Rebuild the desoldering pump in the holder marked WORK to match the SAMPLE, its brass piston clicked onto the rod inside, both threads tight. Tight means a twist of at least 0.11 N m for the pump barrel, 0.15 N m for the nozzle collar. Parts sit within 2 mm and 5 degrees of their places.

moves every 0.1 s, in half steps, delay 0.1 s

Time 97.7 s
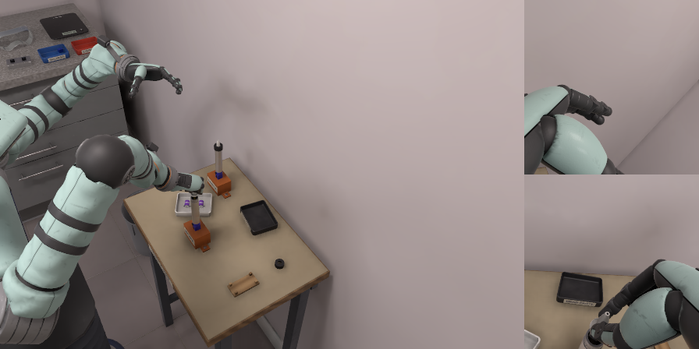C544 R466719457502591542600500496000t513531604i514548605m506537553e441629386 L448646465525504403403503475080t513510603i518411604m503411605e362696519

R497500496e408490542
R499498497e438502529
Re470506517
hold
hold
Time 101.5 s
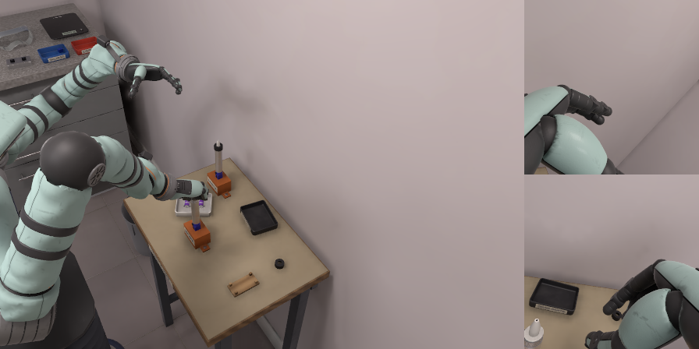C544 R469709440507592538599490506012t513522605i513557605m505536562e433619374 L447646465525504403403503475080t513510603i518411604m503411605e362696519

R572490444492482482500e599540404
R587504459492482482500e598560415
R589516467490482481500e591576427
R580538480490484481500e585586451
R566560496492484482500e579596478
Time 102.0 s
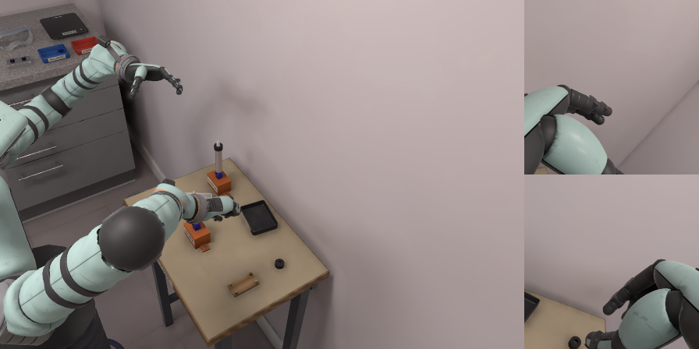C544 R491711427517593532593474525012t513522605i513557605m505536562e458630348 L448647465525504403403503475080t513510603i518411604m503411605e362696519

R561572506494482483500e571606491
R559576510495482481500e560606495
R557576509495482481500e544594506
R556576511494482483500
R553574511494484483500
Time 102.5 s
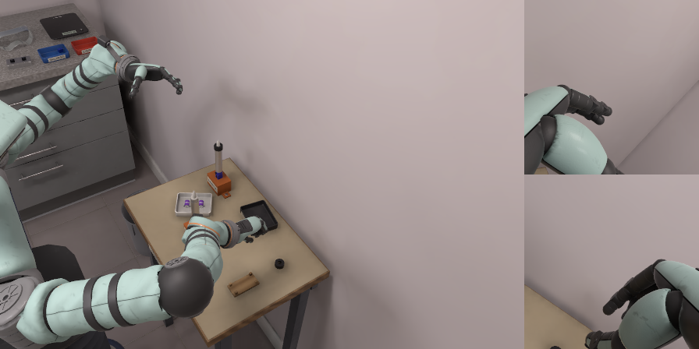C544 R511734429530591528581461544012t513522605i513557605m505536562e477660345 L448646465525505403403503475080t513510603i518411604m503411605e362695519

R551570512495484484500
R541558509496486486500
R530544508497488489500e508538523
R516526504e505526516
R503508502501498498500
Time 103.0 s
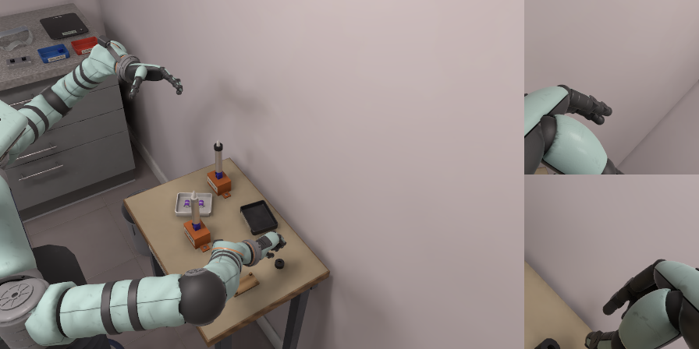C544 R522748431537589527571455554012t513522605i513557605m505536562e480671349 L448647465525505403403503475080t513510603i518411604m503411605e362696519

hold
hold
hold
hold
R497498501
R496496503
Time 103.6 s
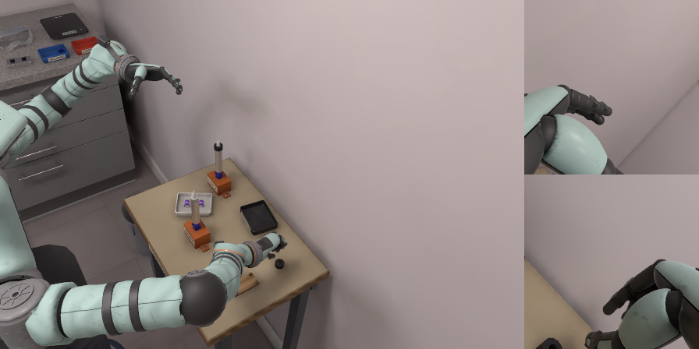C544 R522749431537589527571454554012t513522605i513557605m505536562e480673350 L448646465525504403403503475080t513510603i518411604m503411605e362696519

hold
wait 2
Rt500498500i500502501m500500502
Rt500490501i500511502m500502513
Rt500479501i502520501m499512530
Rt500472499i505525499m498538539
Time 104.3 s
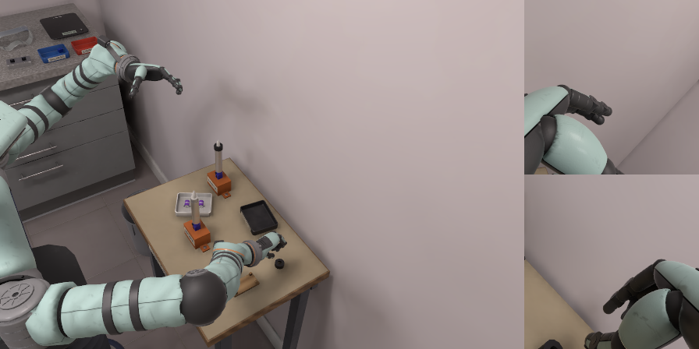C544 R522748432537589527571454554016t513520605i513561606m505536566e480673350 L448646465525504403403503475080t513510603i518411604m503411605e362696519

Rt500476498i505520498m498550529
Ri505513497m502537512
Rm502522501
hold
Rt500499500
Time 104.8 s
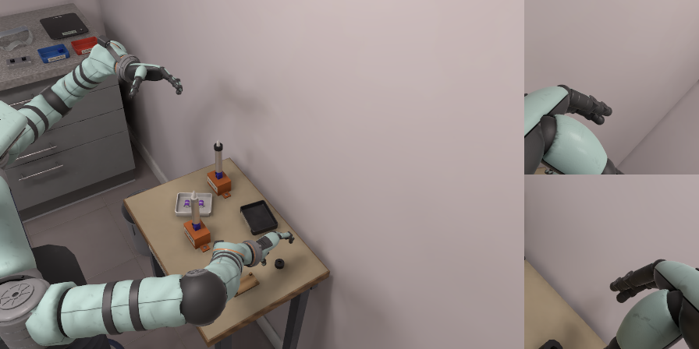C544 R522748432537589527571454554081t513490603i519587605m505585605e480673350 L448646465525504403403503475080t513510603i518411604m503411605e362696519

Ri501503499
hold
Rt500504501i501500500m500499500
R500502500495500504500t500511501i500494500m500493500
R503508502491500511500t500513501i500489500m500488500
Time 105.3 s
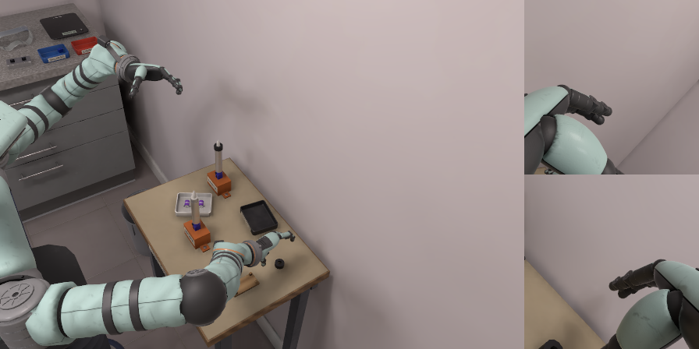C544 R522748432537589527571454554081t513490603i520587605m505589605e480673350 L448646465525504403403503475080t513510603i518411604m503411605e362696519

R504510505489500517500t500513500i500490499m500488500
R504510505487500516500t500512500i500490500m501488500
R504512505487500516500t500506500i500489500m501488500e496496528
R504510505489500517500t500507500i500494500m500490500e496498523
R504512505489500517500i500495500m500495500e496502528
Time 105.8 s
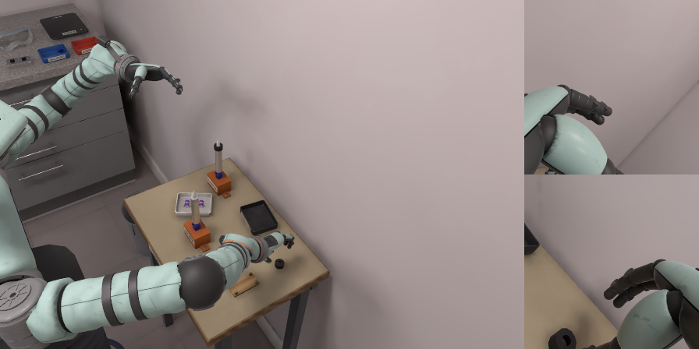C544 R523752433524595518576470558050t513508604i520570606m506572605e479670356 L448646465525504403403503475080t513510603i518411604m503411605e362696519

R504510505488500514500i500499500m500499500e493498533
R503510504488500514500t500499500m500499500e490494538
R503512502489500517500t500501500i500499500e492500544
R503514502489500517500t500505500i500497500m500497500e490502547
R504512505488500514500t500501500i500499500m500499500e486502550
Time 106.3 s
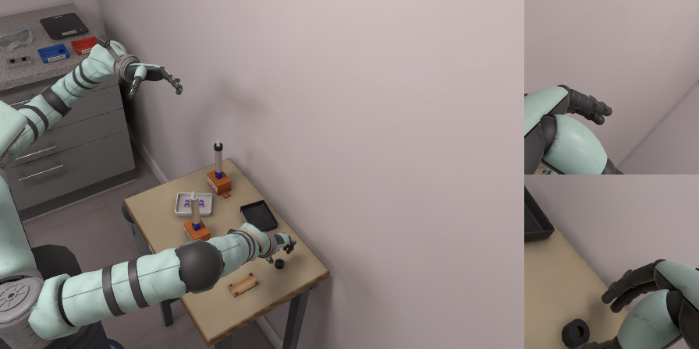C544 R524757434509599507579489561042t513511604i520566605m505566605e478669364 L448646465525504403403503475080t513510603i518411604m503411605e362696519

R503510504492500510500
R499512502497500505500m500501500
R498514499498500503500
R497514496e506526497
R497516496e507528495
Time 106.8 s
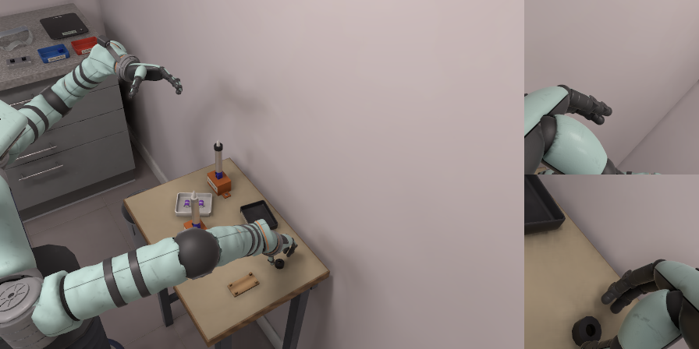C544 R526761435500600500579500561040t513513604i520565605m505566605e476671371 L448646465525504403403503475080t513510603i518411604m503411605e362696519

R497516496e505526498
R497514498e505526498
R497514496e504524497
R497508496e503518499
Re502510501
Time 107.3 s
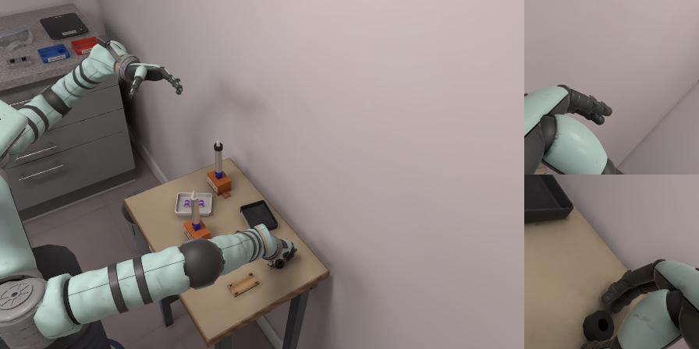C544 R526767435500600500579500561040t513513604i520565605m505566605e478677369 L448646465525504403403503475080t513510603i518411604m503411605e362695519

hold
hold
hold
hold
R495498497
R494498494
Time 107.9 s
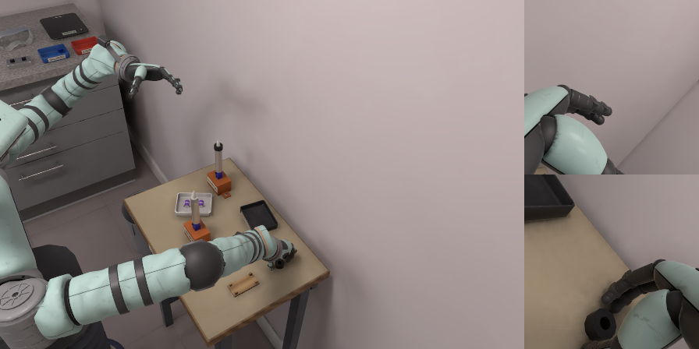C544 R526767435500600500579500561040t513513604i520565605m505566605e478677369 L448646465525504403403503475080t513510603i518411604m503411605e362696519

R496496495
hold
hold
R497498498t500501500i500499500m500499500
R498500499t500507500i500493500m500493500e502514497
Rt500512500i500488500m500488500e502514497
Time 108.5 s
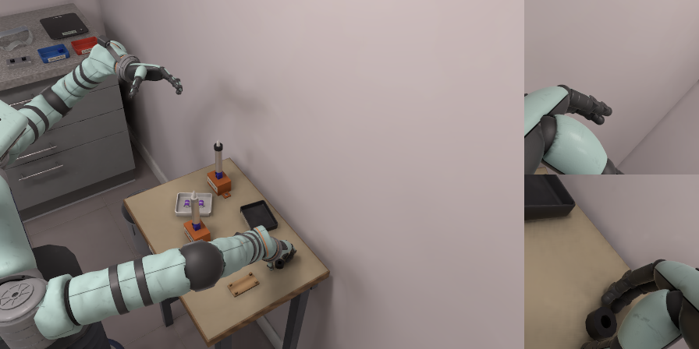C544 R525767435500600500579500561039t513513604i520565605m505565605e478677369 L448646465525504403403503475080t513510603i518411604m503411605e362696519

R497498496t500504500i500498500m500498500
Ri500498500m500499500
Rt500500499i500498500m500499500
Rt501506499i500494499m500494499
Rt501512498i499493499m500493498
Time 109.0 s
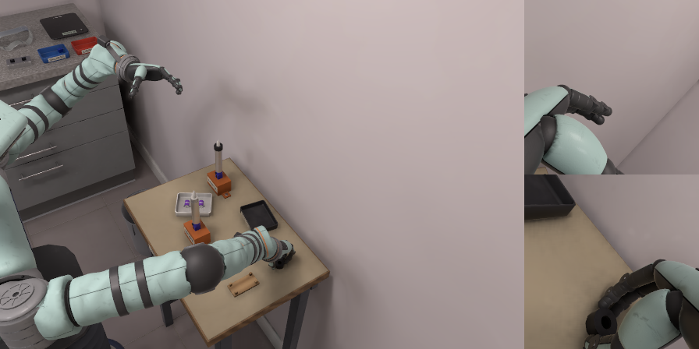C544 R525767435500600500579500561025t513520604i520557606m506558606e478678368 L448646465525504403403503475080t513510603i518411604m503411605e362696519

Rt500499501i500499500m500499500
R497494498t500503499i500497499m500498499
R492474498500496500500t501509497i499495498m500495498e503494490
R486452501500492500500t501514496i499494498m499494498e504480481
R475436504500482500500e501466478
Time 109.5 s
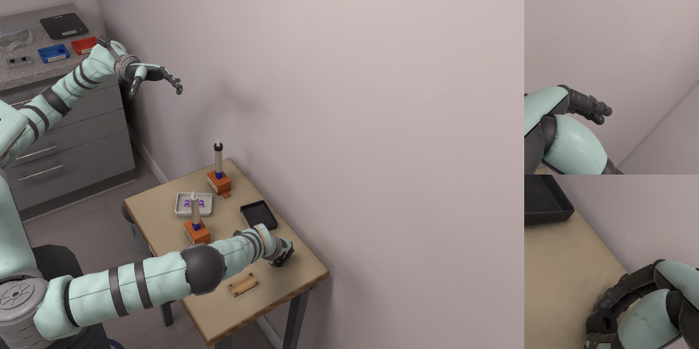C544 R525763435500600500578500563021t513521604i520554605m506556605e478677367 L448647465525504403403503475080t513510603i518411604m503411605e362696519

R465426510500470500500i499494499e498460474
R458422513500464500500m500494498
R456422514499464502500
R456422514499464502500
R456422512500464500500
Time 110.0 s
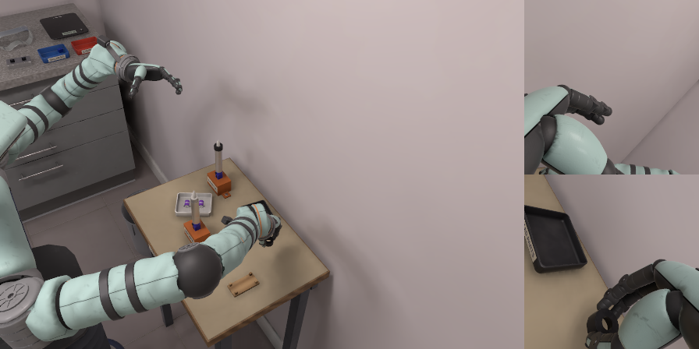C544 R514741439501600500553500585020t513522604i520554605m505556605e478665357 L448646465525504403403503475080t513510603i518411604m503411605e362696519

R456422512501464503500
R456420512501464503500
R456420512500464500500
R456422514500464500500
R452432517501464503500e498496503
